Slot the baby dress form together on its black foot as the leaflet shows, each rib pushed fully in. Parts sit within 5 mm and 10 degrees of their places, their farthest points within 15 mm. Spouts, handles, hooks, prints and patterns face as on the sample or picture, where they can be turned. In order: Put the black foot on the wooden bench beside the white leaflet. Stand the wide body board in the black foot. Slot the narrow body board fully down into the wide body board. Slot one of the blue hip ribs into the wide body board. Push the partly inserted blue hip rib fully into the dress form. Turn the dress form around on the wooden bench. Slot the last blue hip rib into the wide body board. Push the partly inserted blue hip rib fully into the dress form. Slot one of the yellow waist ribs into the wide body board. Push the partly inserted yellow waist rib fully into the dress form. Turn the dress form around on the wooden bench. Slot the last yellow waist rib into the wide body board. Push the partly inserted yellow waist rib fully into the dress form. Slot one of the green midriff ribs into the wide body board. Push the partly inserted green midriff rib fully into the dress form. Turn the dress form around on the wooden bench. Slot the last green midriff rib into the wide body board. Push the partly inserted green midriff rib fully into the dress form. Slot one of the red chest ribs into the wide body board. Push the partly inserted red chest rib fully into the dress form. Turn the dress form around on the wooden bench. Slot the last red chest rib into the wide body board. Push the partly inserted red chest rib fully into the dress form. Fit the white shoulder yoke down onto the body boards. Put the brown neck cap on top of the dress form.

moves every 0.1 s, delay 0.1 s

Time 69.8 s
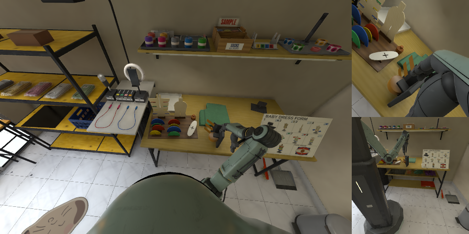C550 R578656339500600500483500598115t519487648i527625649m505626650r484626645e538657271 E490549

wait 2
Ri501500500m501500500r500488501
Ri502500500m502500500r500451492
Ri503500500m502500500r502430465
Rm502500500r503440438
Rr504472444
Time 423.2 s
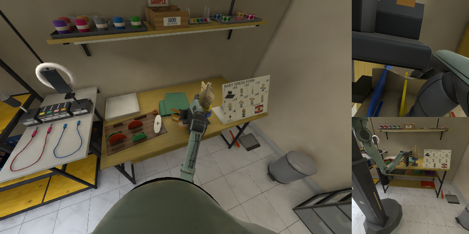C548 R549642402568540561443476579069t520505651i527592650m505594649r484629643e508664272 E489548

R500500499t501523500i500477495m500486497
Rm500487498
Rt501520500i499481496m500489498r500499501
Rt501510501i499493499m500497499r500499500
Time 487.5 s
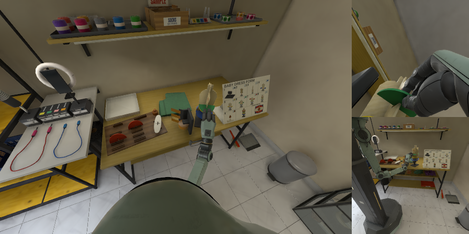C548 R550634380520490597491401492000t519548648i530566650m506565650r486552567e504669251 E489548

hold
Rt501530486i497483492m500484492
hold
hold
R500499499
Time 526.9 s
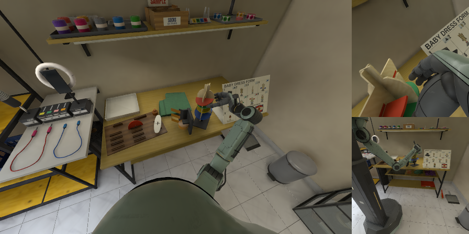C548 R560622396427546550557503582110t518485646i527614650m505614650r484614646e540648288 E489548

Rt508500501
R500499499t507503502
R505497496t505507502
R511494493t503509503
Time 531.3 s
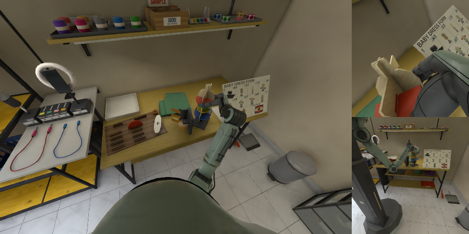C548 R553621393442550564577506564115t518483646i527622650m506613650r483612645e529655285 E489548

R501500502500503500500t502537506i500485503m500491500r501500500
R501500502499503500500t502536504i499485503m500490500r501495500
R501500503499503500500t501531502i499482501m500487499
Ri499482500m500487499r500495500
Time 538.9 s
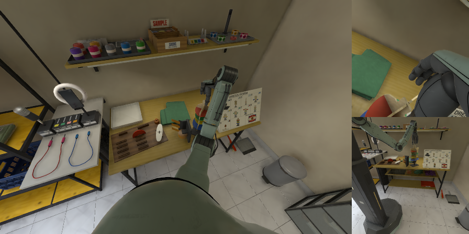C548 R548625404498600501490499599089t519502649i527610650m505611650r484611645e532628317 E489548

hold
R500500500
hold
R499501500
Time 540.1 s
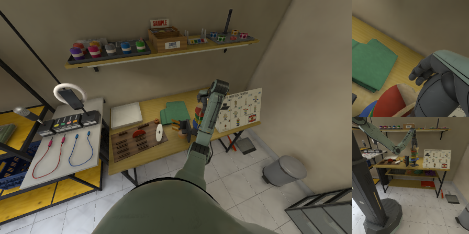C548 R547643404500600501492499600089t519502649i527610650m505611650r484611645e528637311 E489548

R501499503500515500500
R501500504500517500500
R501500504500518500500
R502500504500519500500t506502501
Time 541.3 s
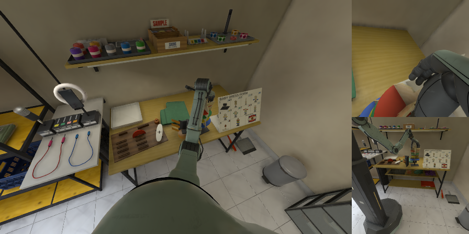C548 R550643409500600501566499575090t519501649i527610650m506611650r484612646e517636315 E489548

R503500503500521500500t508504501
R504500503500521499500
R504500502500520499500
R504500502500520500500
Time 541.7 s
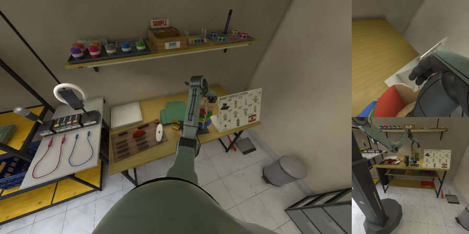C548 R552643410500600501586500551090t520501649i527610650m506611650r483611645e515633319 E489548

R504500502499521500500r498498501
R504500502499520499500
R503500502500517499500t506504500r499497501
R502500501500511500500r499497500
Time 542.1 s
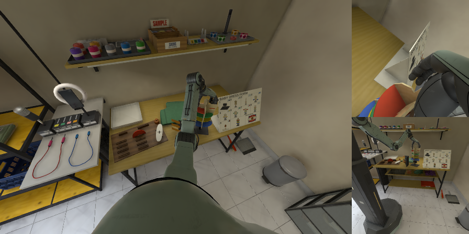C548 R554643411500600500595499531090t520501649i527610650m506611650r483612646e513627323 E489548

R499500499500497500500
R497498499500484500500t505504501
R498489499500487500500
R500479499500495500500t497499500r501501500
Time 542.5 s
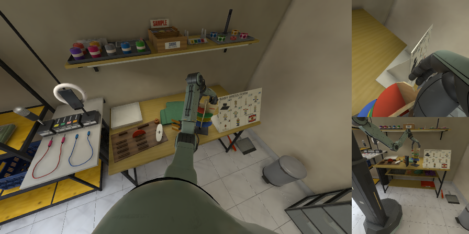C548 R553641411500600500590499543086t526505649i527610650m506611650r482609646e514629322 E489548

R499476500t495497499r502502500
R499475501t495497499
R500475500
R500477500t498499500
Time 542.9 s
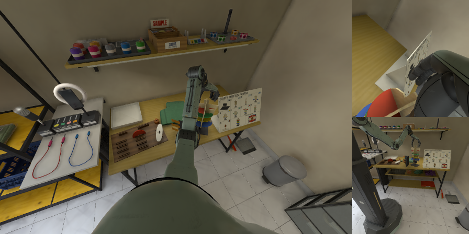C548 R553630411500600500590500544089t521502649i527610650m506611650r484611646e515624325 E489548

R500486500
hold
hold
hold
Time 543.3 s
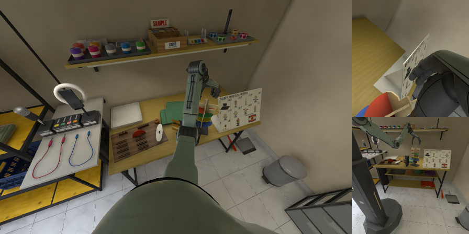C548 R553626411500600500590500544089t519502649i527610650m506611650r484611646e515622327 E489548

R500498499500496500500t500502500i500497500m500498500r500499500
R499496499499491501500t500506500i500494500m500495500r500496500
R499494499499487501500t500509500i500494500m500491500r500492500
R499494500499485501500t500505500i500494500m500495500r500491500
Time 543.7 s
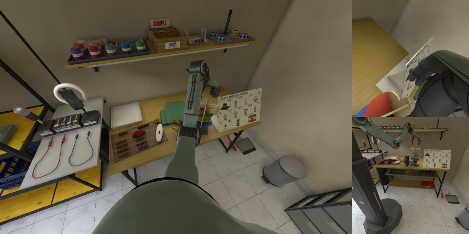C548 R553625411500600499584501554079t520507649i527605650m506606650r484607646e516622326 E489548

R499495500499483501500t500505500i500494500m500495500r500496500
R498495499499482501500t500502500i500498500m500499500r500497500
R499495499499482501500t500511500i500494500m500496500
R500495499499482501500t500501500i500499500m500498500
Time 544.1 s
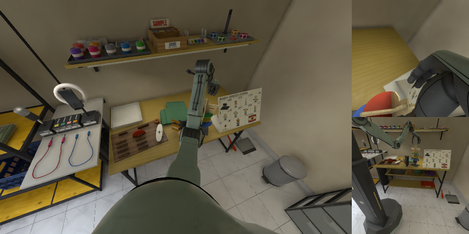C548 R552623410499600497567503574069t520512649i527600650m506601650r484601646e520623325 E489548

R500496499499482501500t500505500i500496500m500498500
R499497499499482501500t500497500i500502500
R499497499499482501500
R499497498500482501500i500502500
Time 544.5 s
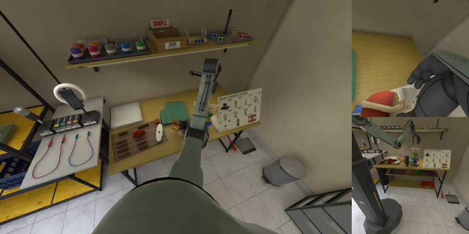C548 R552621410499600495543505590066t520514649i527599650m506600650r484601646e525622324 E489548

R500498498500482501500
R500498498500482501500
R500498497500483501500
R500499497501483501500
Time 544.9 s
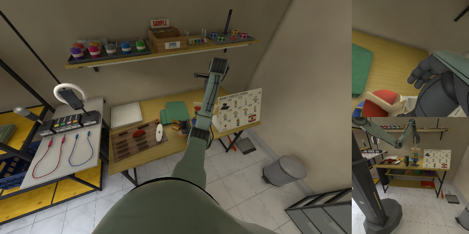C548 R552620409500600495517505598067t520513649i527600650m506600650r484601646e529621323 E489548

R500499497501482501500
R500500497501482501500
R499500497501482501500
R499501496501482501500
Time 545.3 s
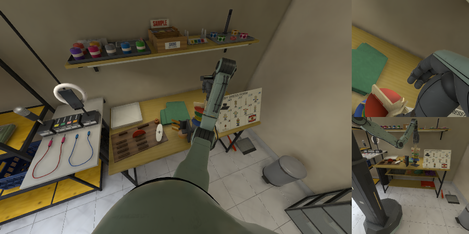C548 R551620407500600497486503599067t520513649i527600650m506600650r484601646e534620322 E489548

R499502496501482501500
R500503496501483501500
R500505496502483501500
R499508496502484501500
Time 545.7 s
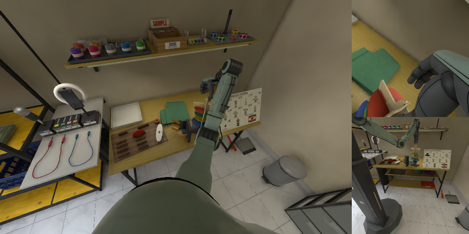C548 R551622406500600499463501593067t520513649i527600650m506600650r484601646e538619321 E489548

R500512496501487500500
R500513497501490500500
R499508499
hold
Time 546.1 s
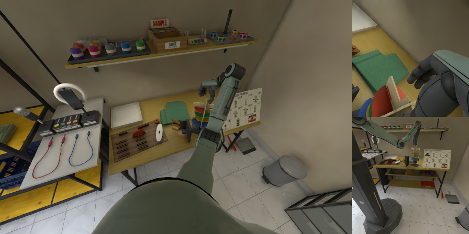C548 R551626405500600500449500586067t520513649i527600650m506600650r484601646e539620320 E489548

R499499500500500500500
hold
R500500500
hold
R500506500
R500517500
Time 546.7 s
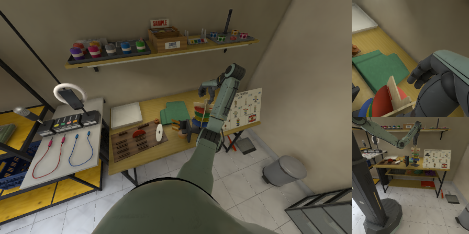C548 R551627405500600500449500586067t520513649i527600650m506600650r484601646e539620320 E489548

R500527501
R500532501
R500531500
R500528500
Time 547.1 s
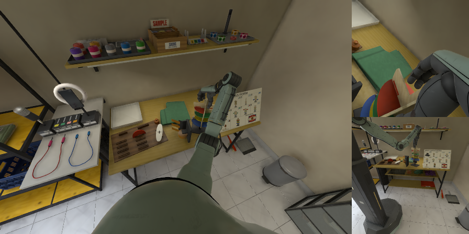C548 R551640405500600500449500586067t520513649i527600650m506600650r484601646e537626316 E489548

R500519500500503500500
R499508500500507500500
R499500502500512500500
R499500502500515500500
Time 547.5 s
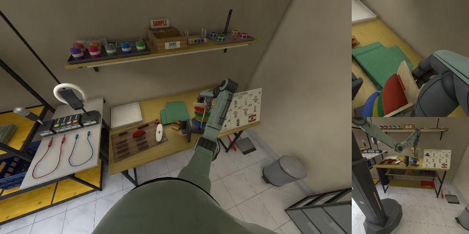C548 R551645406500600500458500591067t520513649i527600650m506600650r484601646e535630314 E489548

R499500502500517500500
R499500502500518500500
R500500502500518500500
R500500503500519500500
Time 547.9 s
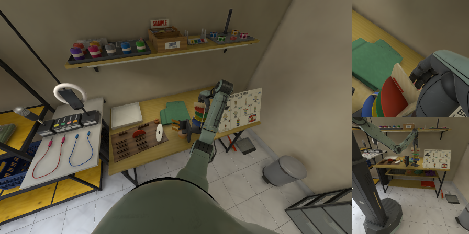C548 R551645407499600500482500598071t512510648i527600650m506600650r487603646e531634312 E489548

R501500503500520500500t510504501r497496499
R501500503500521499500t512503501i500499500r496499500
R500500503500520499500t508506501i500497500m500499500r497497500
R500499503500520500500t507510500i500495500m500498499
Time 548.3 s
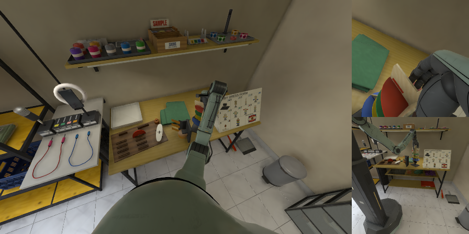C548 R551645408500600500509500600070t513510648i527599650m506600650r486604645e527636312 E489548

R501500502500520500500
R501500502500520499500t507508500i500499500m500499500
R501499502500520499500t506506500i500501500
R501499502500520500500t506504501i500502500m500501501
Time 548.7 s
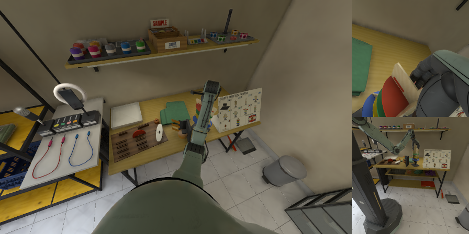C548 R551645409500600500536500593064t513513648i527596650m506598649r485605645e522637312 E489548

R501500502500518500500t506503501i500502500
R501500502500514500500t506502501i500502500
R500500499500500499500
R499500496500478499500t507503500
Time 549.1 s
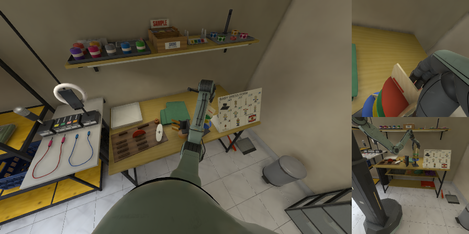C548 R552645409500600500548500588067t514512648i527598650m506599650r485603646e521637313 E489548

R498496495500471500500t505502500i500501500r499497500
R499487497500483500500t502499500i500502500m500501500
R500480500
R499478501
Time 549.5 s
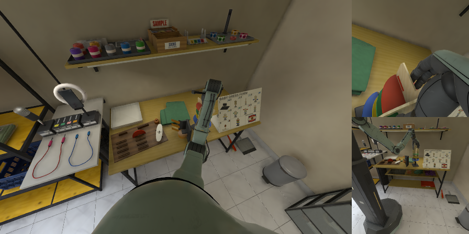C548 R551639408500600500523500597067t519513649i527600650m506599650r484601646e525635314 E489548

R499478500
R500479499
R500478500
R500479500
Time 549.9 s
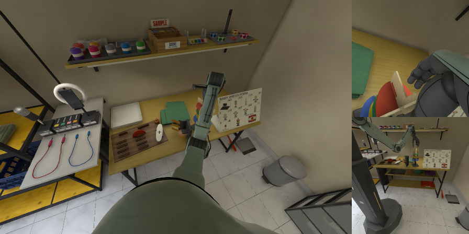C548 R551631408500600500523500597067t519513649i527600650m506600650r484601646e526630317 E489548

R500482500
R499491500
hold
hold
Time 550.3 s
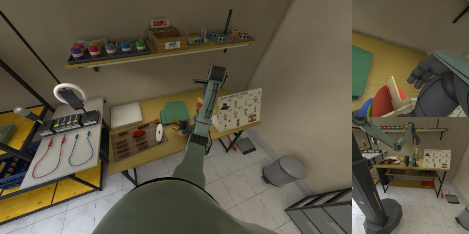C548 R551626408500600500523500597067t519513649i527600650m506600650r484601646e527628319 E489548

hold
Rt500498500i500503501m500501500r500499500
Rt500490501i501508502m500507501r500485496
Rt500481501i502518501m501517501r501458476
Rt500479499i503517500m502522500r502453453
Rt500484498i503516498m502519499r503467442
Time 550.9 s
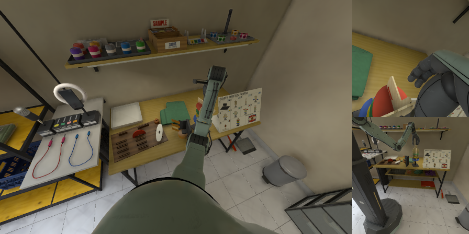C548 R551626408500600500523500597095t519498650i529614652m506611651r484569631e527628319 E489548

hold
Rm501504499
Rr500500495
R499500500t500505501i500499500m500499500
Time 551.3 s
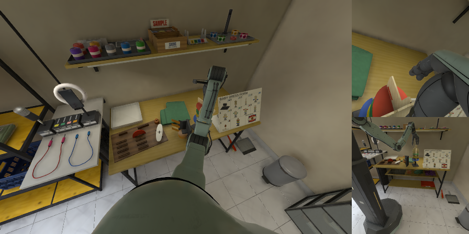C548 R551626408500600500523500597115t519487647i531624650m508626650r486548581e527628319 E489548

R489501501500498500500t500509501i500495500m500495500
R475503501501496499500t500511501i500493500m500492500
R461507502501494498500t500511500i500493499m500490500
R451510502501493498500t500511500m500489500
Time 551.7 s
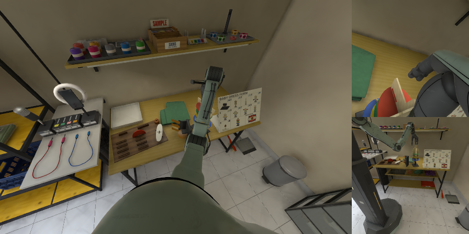C548 R541628409501600501518498598098t519499649i531614651m508618650r486548580e522631319 E489548

R447513501500492498500t500511500i500494499m500489500
R447515500500492498500t500511500i500493500m500489500
R448516498500492498500t500511500i500490500m500489500
R447518496500492499500t500511500i500489500m500489500
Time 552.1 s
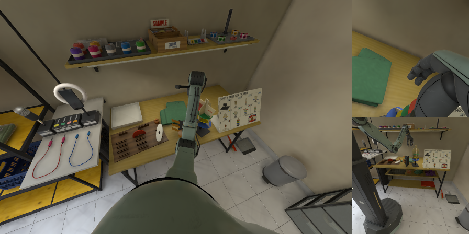C548 R521633409504600502508498600076t519511649i530607650m508606650r486548580e510637316 E489548

R447519495500492499500t500510500i500490500m500489500
R448520494501493498500t500509500i500490500m500489500
R449521493501493498500t500508500i500490500m500489500
R450521492500492498500t500508500i500489500m500489500
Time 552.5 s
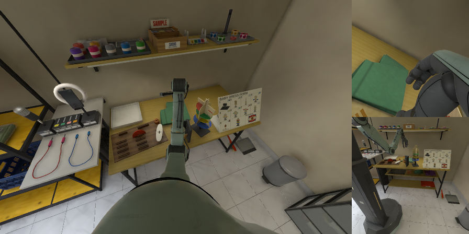C548 R498642407507600504496497600050t519523649i530594650m508592650r486548580e498643310 E489548

R450521492500492498500t500509500i500489500m500489500
R450522491500493499500t500509500i500489500m500489500
R450522490500493499500t500510500i500489500m500493500
R450523489500492498500t500503500i500494500m500495500
